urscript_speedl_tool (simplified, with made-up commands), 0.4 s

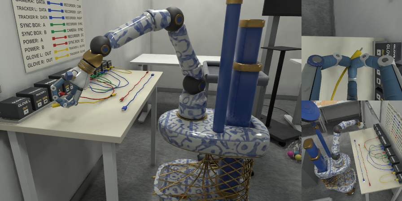R -321 283 724, -58 77 -25, -70 -31 65, 1, tips 0 -9 133, 6 3 130, -8 6 133. Base. Camera 1156, 0 35 94, 100 -1 0

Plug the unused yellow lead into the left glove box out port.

speedl(in_tool([0.015, 0.045, 0.050, -0.44, -0.17, 0.56]), a=5)
rq_move(255)
set_thumb([0.000, 0.000, 0.000])
set_index([0.000, 0.000, 0.000])
set_middle([0.000, 0.000, 0.000])
set_base([0.000, 0.000, 0.000])
